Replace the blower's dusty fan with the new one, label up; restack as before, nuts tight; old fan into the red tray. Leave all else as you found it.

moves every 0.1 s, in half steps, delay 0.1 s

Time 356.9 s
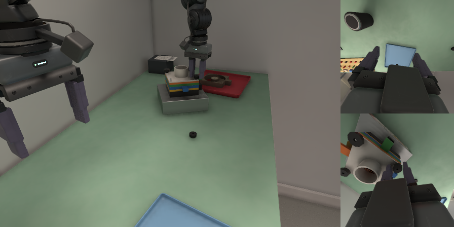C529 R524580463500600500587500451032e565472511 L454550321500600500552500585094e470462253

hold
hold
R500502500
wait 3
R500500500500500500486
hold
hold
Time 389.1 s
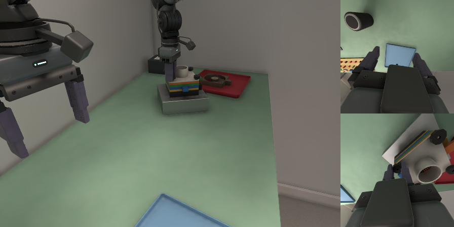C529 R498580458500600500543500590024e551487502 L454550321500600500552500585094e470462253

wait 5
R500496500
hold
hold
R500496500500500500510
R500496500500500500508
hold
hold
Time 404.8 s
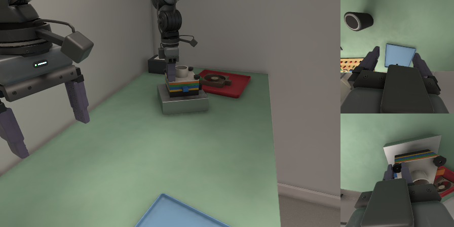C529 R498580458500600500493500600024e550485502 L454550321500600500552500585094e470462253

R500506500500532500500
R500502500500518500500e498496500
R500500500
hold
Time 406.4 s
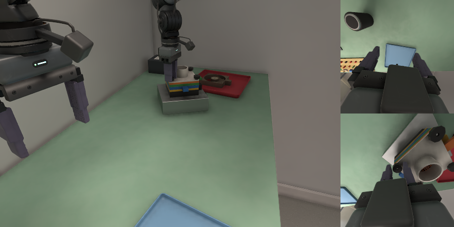C529 R498580458500600500543500590036e550486502 L454550321500600500552500585094e470462253

hold
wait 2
R500484500500498500500e495480505
R500470500500492500500e492466508
R499464502500462500500e488454509
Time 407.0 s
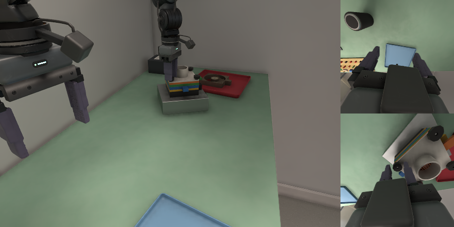C529 R498577458500600500541500591036e549482503 L454550321500600500552500585094e470462253

R502466500500434500500e483444508
R500470500500432500500
R500476500500444500500
R502484500500462500500
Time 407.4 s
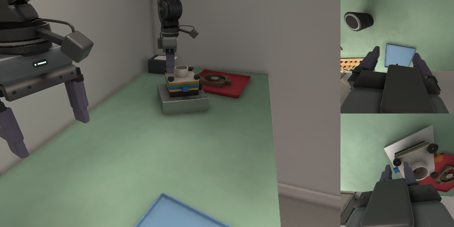C529 R498570458500600500494500600036e547473504 L454550321500600500552500585094e470462253

R500490500500478500500
hold
hold
hold
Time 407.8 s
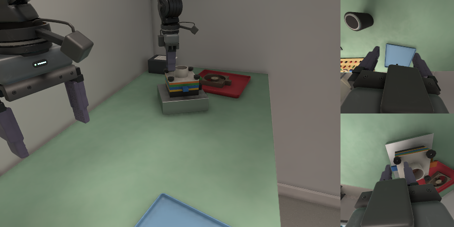C529 R498569458500600500484500599036e547472505 L454550321500600500552500585094e470462253

R497500513500496500500
R493502531500492500500
R488504552500486500500
R486506569500482500500
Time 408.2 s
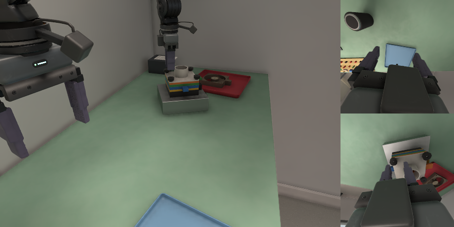C529 R496569464500600500478500598036e549472506 L454550321500600500552500585094e470462253

R486508577500480500500
R485508576500480500500e516486508
R488506561502482500500e507488504
R490504544502488500500e505492503
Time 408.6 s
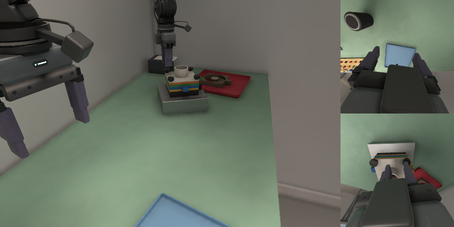C529 R493571480500600500464500593036e553469507 L454550321500600500552500585094e470462253

R494502526500492500500
R498500517
R500500508
hold
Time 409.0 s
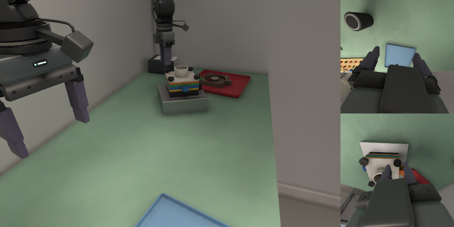C529 R492571484500600500461500592036e553469508 L454550321500600500552500585094e470462253

hold
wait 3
R502514500
R504528501500498500500
R504534501
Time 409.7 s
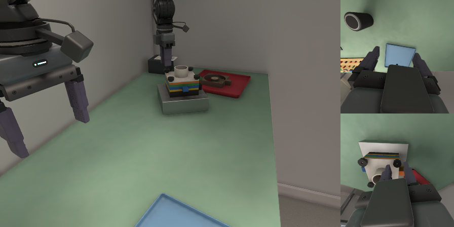C529 R493574484500600500460500592036e553470507 L454550321500600500552500585094e470462253

R502534501
R502526500
R500516500
R500508500
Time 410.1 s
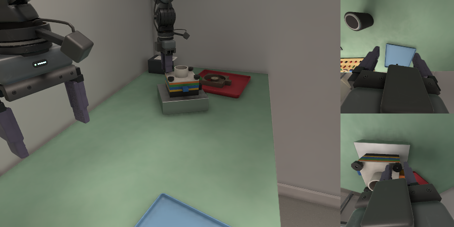C529 R493580484500600500460500592036e552473507 L454550321500600500552500585094e470462253

hold
hold
R498500500500500502464
hold
hold
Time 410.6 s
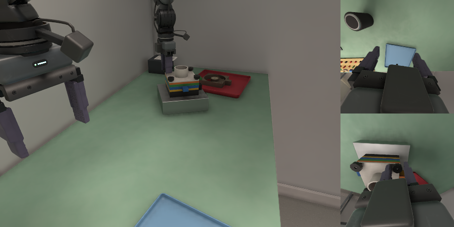C529 R493581484499600500460500592036e553474507 L454550321500600500552500585094e470462253

hold
hold
hold
hold
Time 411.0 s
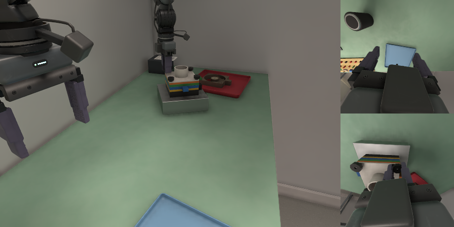C529 R493580484499600500460500592024e553474507 L454550321500600500552500585094e470462253

R500502500
R500506500500504500500
R500506500500526500500
R500506500500550500500
R500506500500554500500e500508498
R500506500500546500500
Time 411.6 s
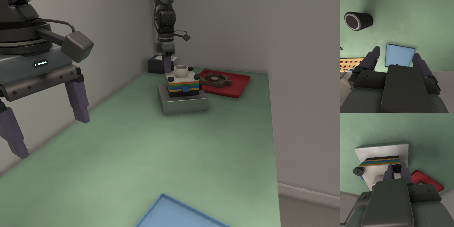C529 R493581484499600500482500598024e553475506 L454551321500600500552500585094e470462253

R500506500500534500500
R500506500500526500500
R500502500500516500500
R500500500
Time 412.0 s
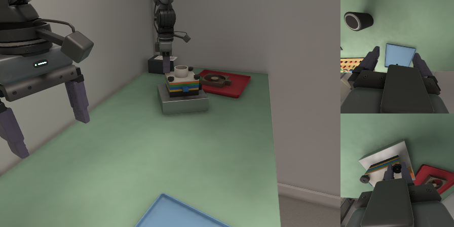C529 R493581484500600500504500600024e553476506 L454551321500600500552500585094e470462253

hold
R500498500
hold
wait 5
R500496500500536500500
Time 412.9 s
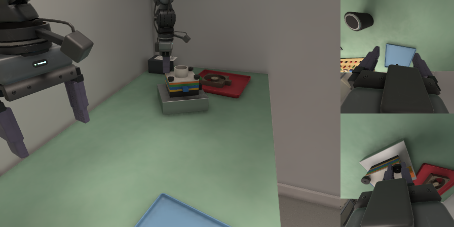C529 R493581484500600500506500600024e553476506 L454550321500600500552500585094e470462253

R500496500500564500500
R500496500498548500500
hold
hold
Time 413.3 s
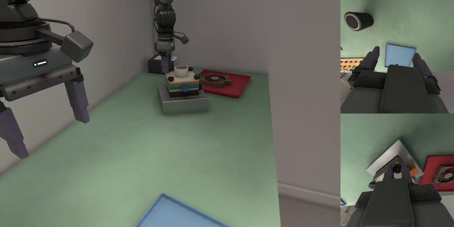C529 R493580484500600500535500594024e555478506 L454550321500600500552500585094e470462253

R500498500500504500511
hold
hold
hold
hold
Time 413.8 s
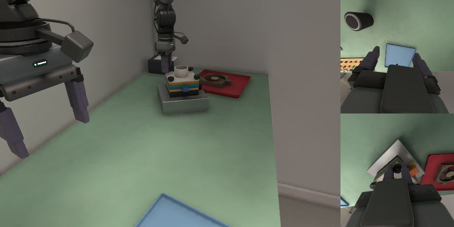C529 R493580484499600500536500593035e555478506 L454550321500600500552500585094e470462253

hold
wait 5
R500502500
hold
hold
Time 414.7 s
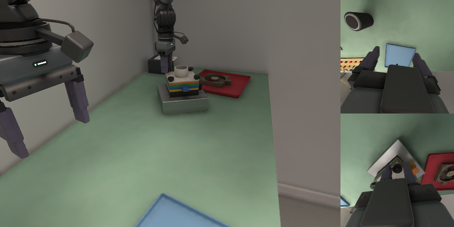C529 R493581484500600500537500593035e555478506 L454550321500600500552500585094e470462253

hold
R500484500500498500500
R500470500500492500500
R500464500500462500500e499472506
R500464498500434500500e498466507
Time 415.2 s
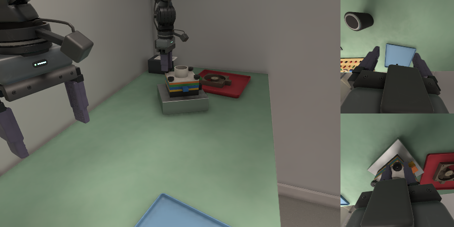C529 R493576484500600500530500595035e555475507 L454550321500600500552500585094e470462253

R500468500500432500500e501472506
R502476500500444498500e501478504
R502486500500462498500
R500492500500478500500
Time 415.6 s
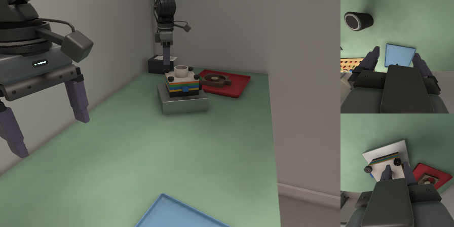C529 R493570484500600500484500599035e555470508 L454550321500600500552500585094e470462253

R500496500
R500498502500498500500
hold
hold
